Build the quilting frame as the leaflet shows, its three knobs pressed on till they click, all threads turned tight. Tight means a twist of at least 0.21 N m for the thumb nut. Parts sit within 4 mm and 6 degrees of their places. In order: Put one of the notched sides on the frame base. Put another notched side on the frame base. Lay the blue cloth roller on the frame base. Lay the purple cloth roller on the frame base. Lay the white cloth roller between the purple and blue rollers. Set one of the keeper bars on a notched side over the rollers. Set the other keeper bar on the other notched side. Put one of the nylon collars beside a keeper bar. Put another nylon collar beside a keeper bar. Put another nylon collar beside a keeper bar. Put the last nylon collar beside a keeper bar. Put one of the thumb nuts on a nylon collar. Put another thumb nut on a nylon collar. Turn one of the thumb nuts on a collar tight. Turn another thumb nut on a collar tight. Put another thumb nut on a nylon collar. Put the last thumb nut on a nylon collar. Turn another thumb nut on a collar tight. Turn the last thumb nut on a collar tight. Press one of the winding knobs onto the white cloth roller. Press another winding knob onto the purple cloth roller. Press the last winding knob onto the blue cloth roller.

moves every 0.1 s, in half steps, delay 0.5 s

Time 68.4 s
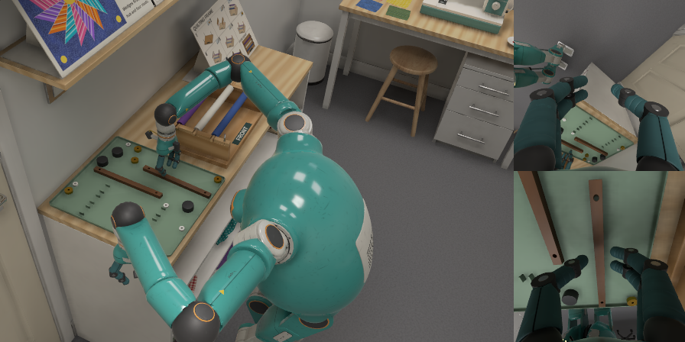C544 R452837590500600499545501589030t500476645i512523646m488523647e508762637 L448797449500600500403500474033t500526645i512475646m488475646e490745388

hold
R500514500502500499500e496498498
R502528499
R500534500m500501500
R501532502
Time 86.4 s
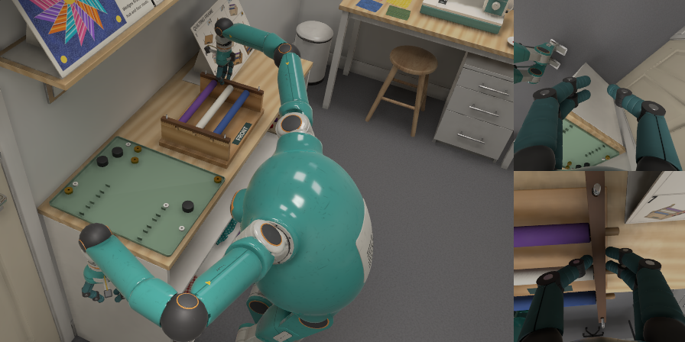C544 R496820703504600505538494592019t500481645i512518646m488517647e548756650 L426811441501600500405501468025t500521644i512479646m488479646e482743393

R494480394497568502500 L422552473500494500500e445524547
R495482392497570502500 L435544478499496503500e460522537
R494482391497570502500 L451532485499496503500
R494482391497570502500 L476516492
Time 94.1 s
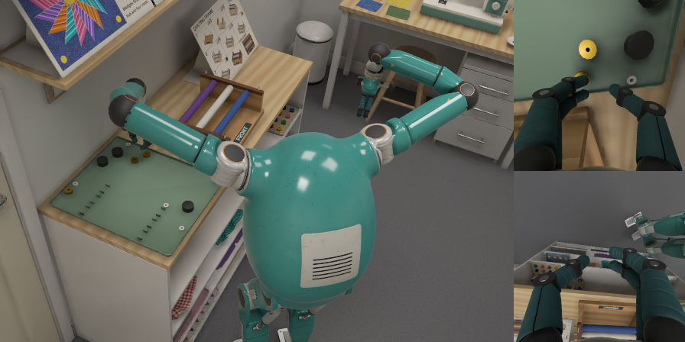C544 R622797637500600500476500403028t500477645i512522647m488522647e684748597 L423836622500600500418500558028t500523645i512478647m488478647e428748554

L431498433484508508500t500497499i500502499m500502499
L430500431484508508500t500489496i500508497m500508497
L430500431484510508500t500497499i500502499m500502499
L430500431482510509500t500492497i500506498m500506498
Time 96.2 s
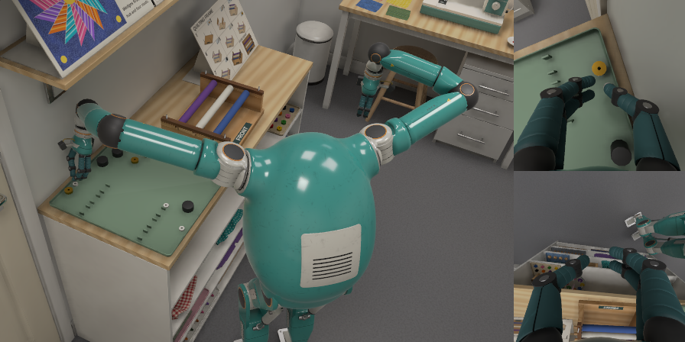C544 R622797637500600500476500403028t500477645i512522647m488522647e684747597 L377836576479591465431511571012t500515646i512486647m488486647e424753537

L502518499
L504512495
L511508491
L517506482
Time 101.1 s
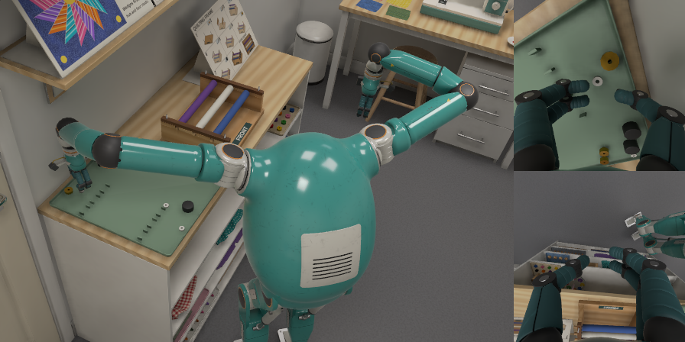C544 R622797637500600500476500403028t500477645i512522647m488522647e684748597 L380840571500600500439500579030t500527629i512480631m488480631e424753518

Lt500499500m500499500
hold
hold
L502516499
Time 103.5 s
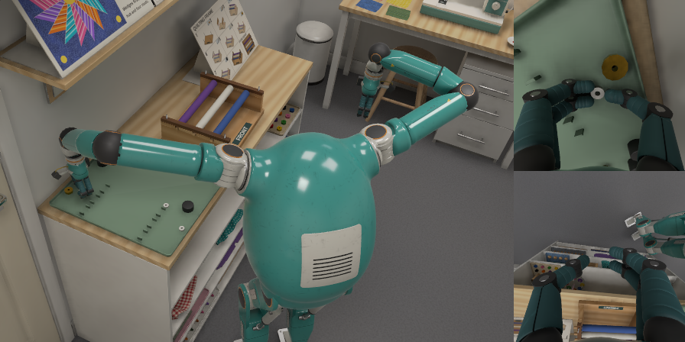C544 R622798637500600500476500403028t500477645i512522647m488522647e684748597 L380850571500600500439500579010t500514629i512487630m488487630e423755523

L500498500
L500490500i500502500m500502500
L500482500
L500478500i500503499
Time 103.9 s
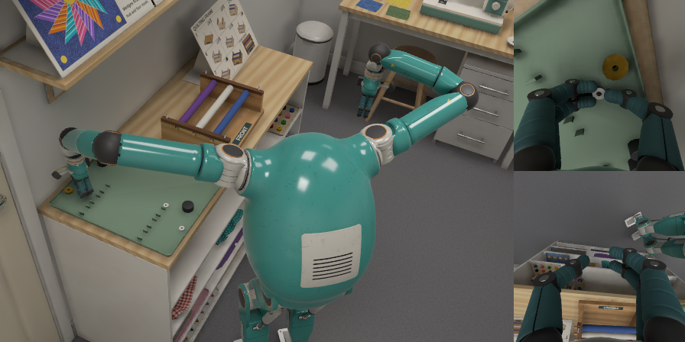C544 R622798637500600500476500403028t500477645i512522647m488522647e684748597 L380850571500600499439500579009t500515629i512489630m488489630e423755523

L500484500m500503499
Lt500498500
hold
hold
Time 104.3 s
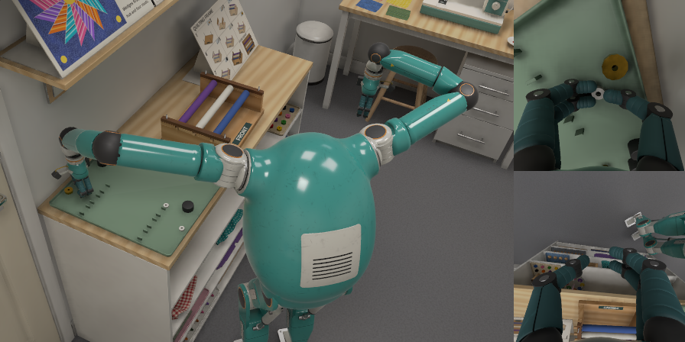C544 R621797637500600500476500403028t500477645i512522647m488522647e684748597 L380849571500600499439500579008t500514628i512489630m488488630e424754521

L523494513
L550486524
L572476536
L587472543
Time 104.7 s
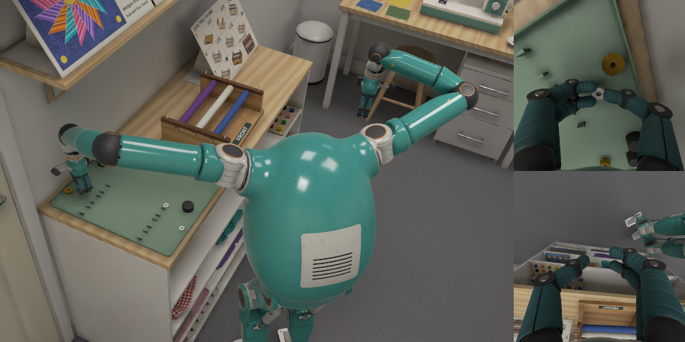C544 R622797637500600500476500403028t500477645i512522647m488522647e684748597 L380846571500600499439500579008t500514629i512489631m488489630e424754520

L594472548
L594472548
L594472548
L594472548
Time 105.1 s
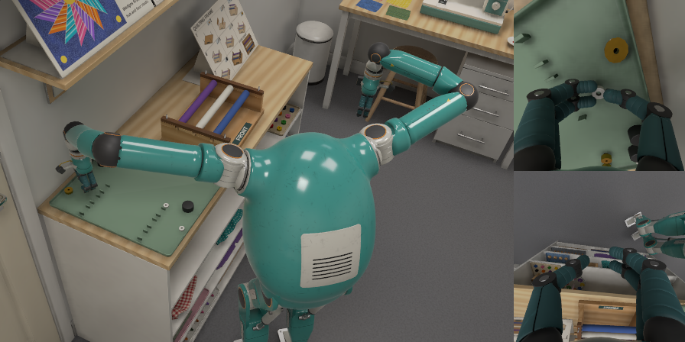C544 R622797637500600500476500403028t500477645i512522647m488522647e684748597 L387844574500600499439500579008t500514629i512489631m488489631e424753518

L594470548
L594470548
L593472546e501486545
L593472546
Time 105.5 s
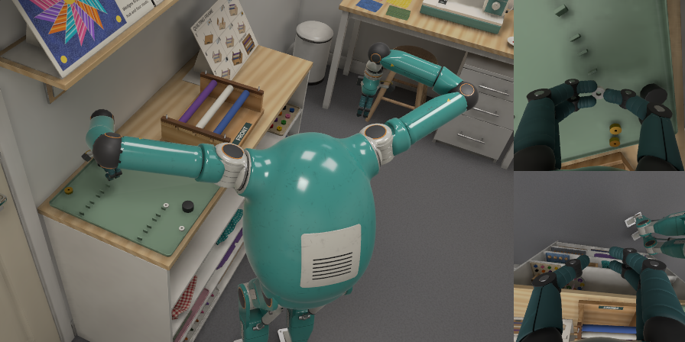C544 R622797637500600500476500403028t500477645i512522647m488522647e684748597 L408838585499600499439500579008t500514629i512489631m488489631e425752518

L594470548
L595474545
L594472548
L593472546e517478573
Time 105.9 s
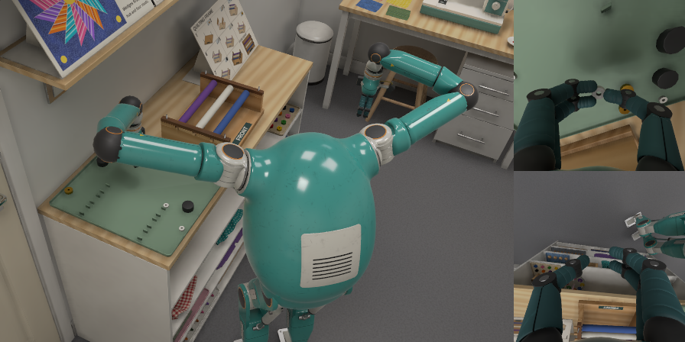C544 R622797637500600500476500403028t500477645i512522647m488522647e684748597 L431831596499600499439500579008t500514629i512489631m488489631e424750526

L594470548e523474574
L594470548e529478579
L594472548e535480580
L593472549e540478577
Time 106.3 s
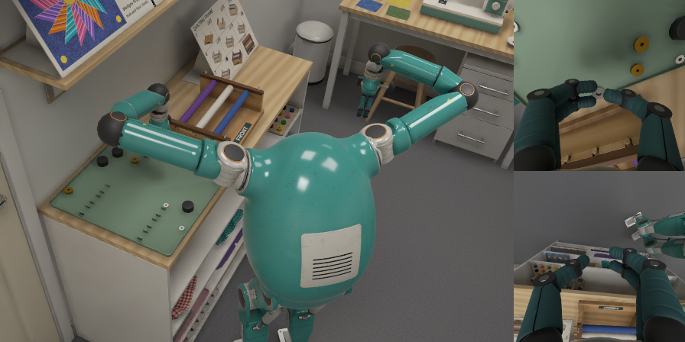C544 R622797637500600500476500403028t500477645i512522647m488522647e684747597 L449825606499600499439500579008t500514629i512489631m488489631e426747540

L593474546e547480577
L594470548
L593472546
L588472545
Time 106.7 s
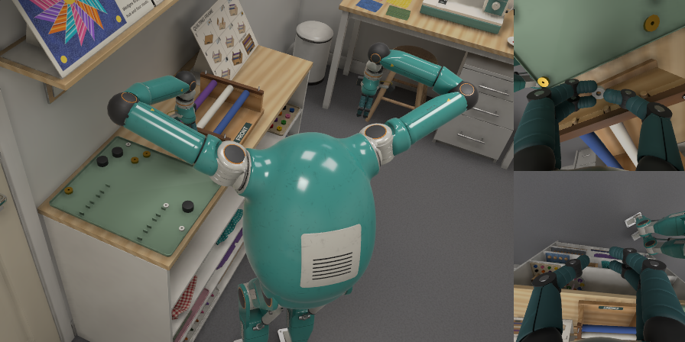C544 R622797637500600500476500403028t500477645i512522647m488522647e684747597 L469818616499600499439500579008t500514629i512489631m488489631e432742558

L572478536
L551484526
L526492514
hold
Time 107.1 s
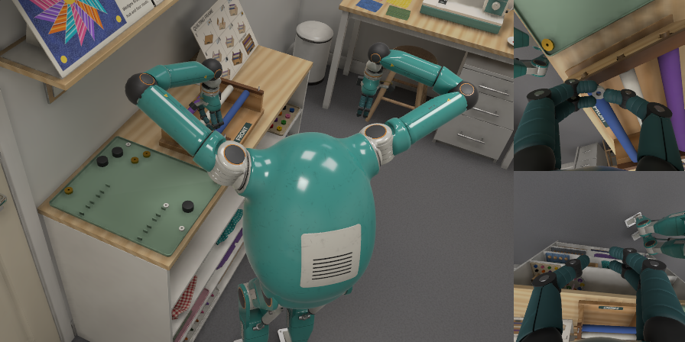C544 R622797637500600500476500403028t500477645i512522647m488522647e684748597 L490812627499600499439500579008t500514629i512489631m488489631e443738575

L500500500
hold
hold
B504497500
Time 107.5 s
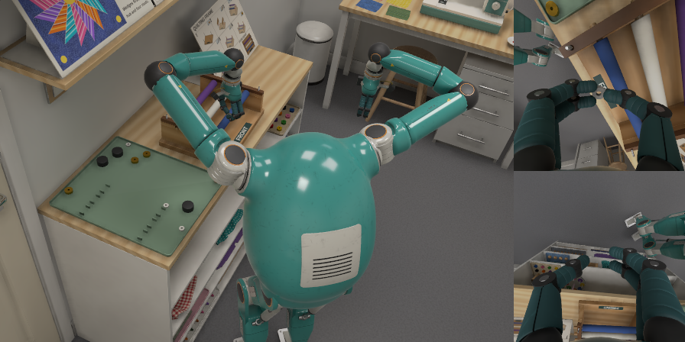C544 R622797637500600500476500403028t500477645i512522647m488522647e684747597 L504808634499600499439500579008t500514629i512489631m488489631e452737583

B510491500
B518484500
B525478499
B531473499
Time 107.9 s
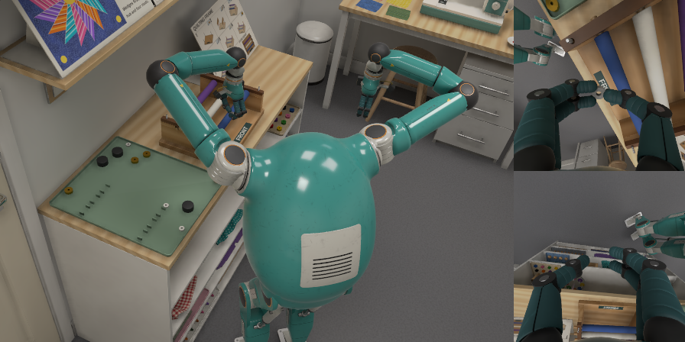C544 R622797637500600500476500403028t500477645i512522647m488522647e684747597 L504808634499600499439500579008t500514629i512489631m488489631e451737583

B535470499
B538468499
B540466499
B540465499
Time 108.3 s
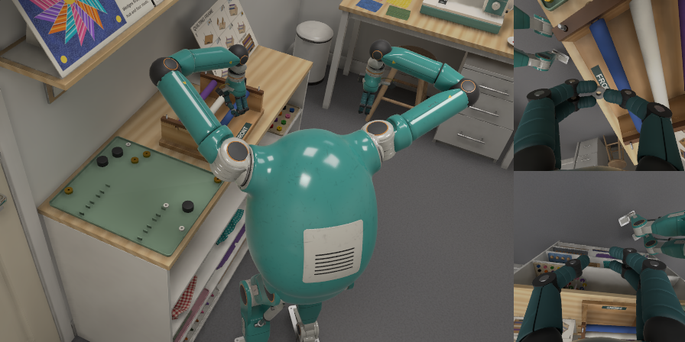C544 R626797645500600500475500403028t500477645i512522647m488522647e688747605 L508808642500600499439500579008t500514629i512489631m488489631e455737592

B539466499
B536468499
B532472500
B527477500
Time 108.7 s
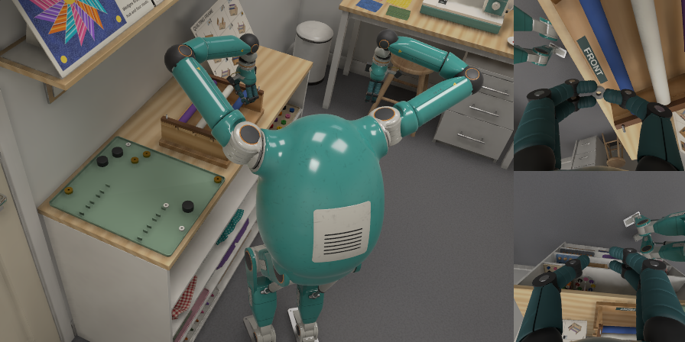C544 R636797667500600500475500403028t500477645i512522647m488522647e697747625 L518808665499600499439500579008t500514629i512489631m488489631e465737611

B521482499
B514488499
B507494500
hold
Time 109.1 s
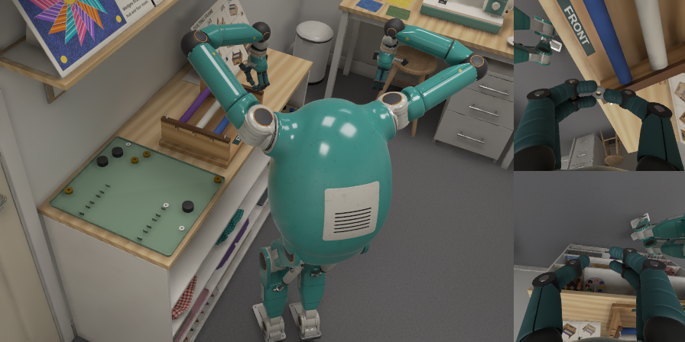C544 R644798684500600500475500403028t500477645i512522647m488522647e706747643 L527808681499600499439500580008t500514629i512489631m488489631e474737631

hold
hold
hold
hold
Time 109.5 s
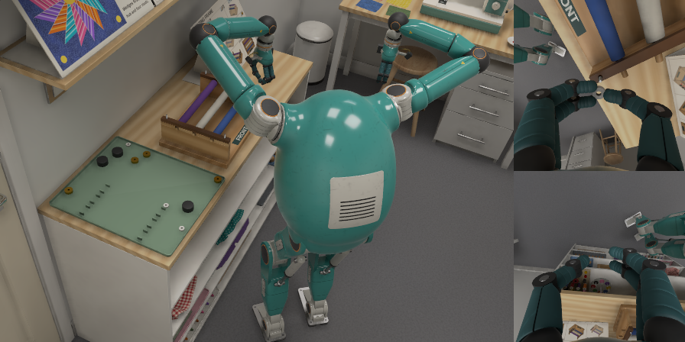C544 R648798692500600500475500403028t500477645i512522647m488522647e710748651 L531808690499600499440500580008t500514629i512489631m488489631e478737639

hold
hold
L498514501
L497526502
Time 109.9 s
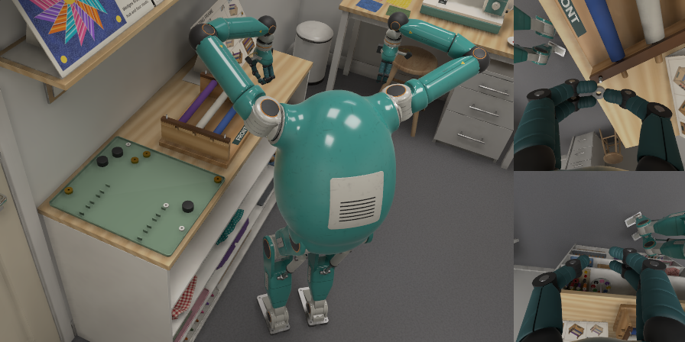C544 R648797691500600500475500403028t500477645i512522647m488522647e710747651 L530808689499600499439500580008t500514629i512489631m488489631e478737639

L497520502
hold
hold
hold
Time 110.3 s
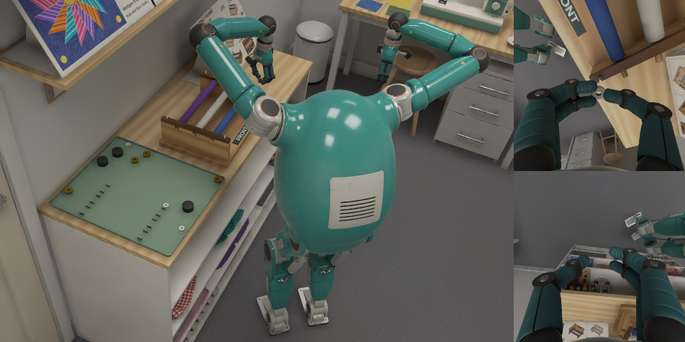C544 R648797691500600500475500403028t500477645i512522647m488522647e710747651 L530809689499600499439500580008t500514629i512489631m488489631e478737639

L499512498
L498522497
L498524497
L498518501
L500516500
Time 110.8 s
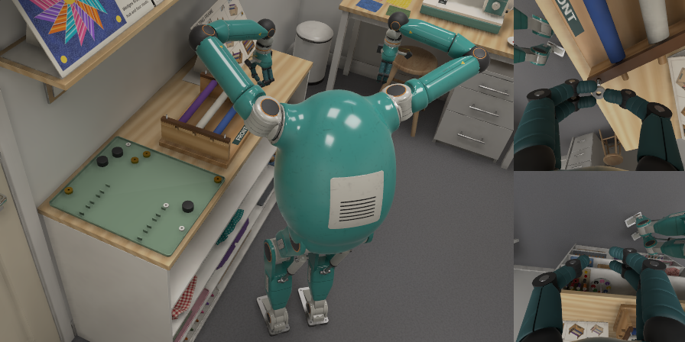C544 R648797691500600500475500403028t500477645i512522647m488522647e710747651 L530811690499600499439500580008t500514629i512489631m488489631e477739639

L500516500
L500518500
L500516500
hold
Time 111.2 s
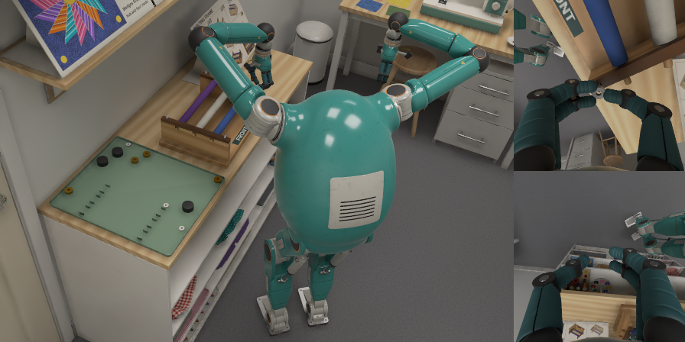C544 R648797691500600500475500403028t500477645i512522647m488522647e710748651 L530816689499600499440500580008t500514629i512489631m488489631e477741640

L500502500
hold
hold
L500498500t500499500i500501500m500502499
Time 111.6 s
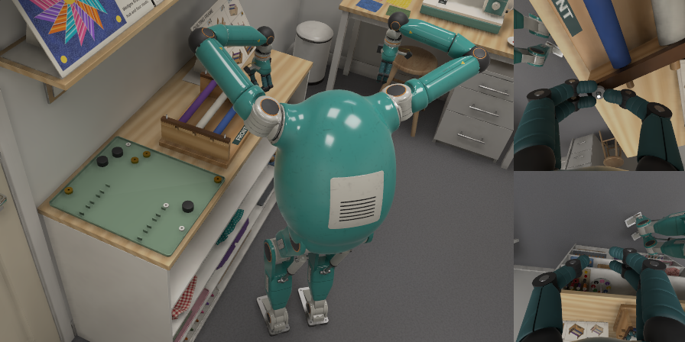C544 R648797691500600500475500403028t500477645i512522647m488522647e710748651 L530819689499600499439500580008t500514629i512489631m488489631e477742641

Lt500501500i500501500m500501500
L500496500t500502500i500498500m500498500
Lt500503500i500497500m500497500
L500498500t500504500i500495500m500495500
L500494500t500505500i500493500m500493500
L494474499t500503500
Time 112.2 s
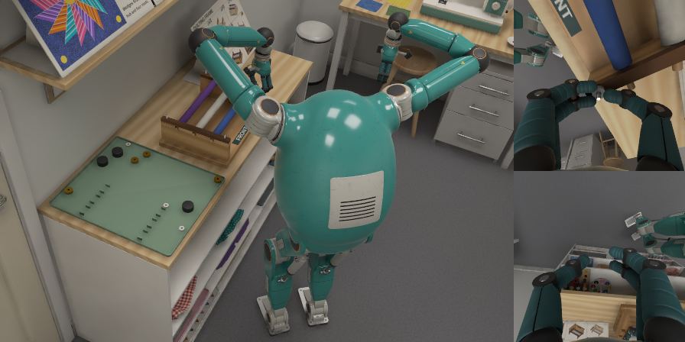C544 R648797691500600500475500403028t500477645i512522647m488522647e710747651 L530820689499600499439500580008t500514629i512489631m488489631e477742641

L484456494500498500500
L455462480500496500500
L425482464500494500500
L408494456500492500500e441494422
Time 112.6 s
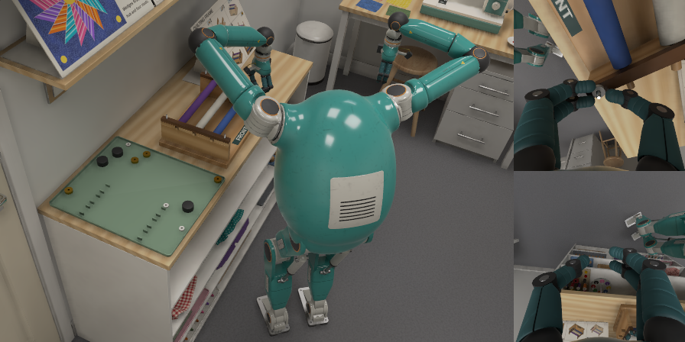C544 R648797691500600500475500403028t500477645i512522647m488522647e710748651 L530819689499600499439500580015t500518630i512486631m488485631e477742641

L404500454500492500500
L408500456500492500500
L405502455498492501500
L403502456498492501500
